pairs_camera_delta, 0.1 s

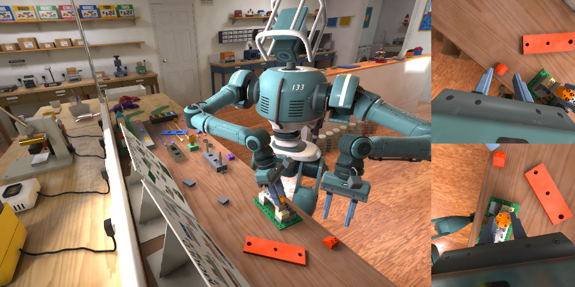R 211 179 724, 38 90 20, -58 40 -71, 30. L 340 209 622, -13 97 19, -83 -21 52, 43. Base. Camera 583, -6 -89 -45

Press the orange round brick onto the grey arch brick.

R: position x=+0 y=+1 z=+2 rotation rx=+0.4 ry=-0.3 rz=+0.5 grip=+15 | L: position x=+0 y=+0 z=+0 | base forward=+0 left=+0 turn_left=+0.0
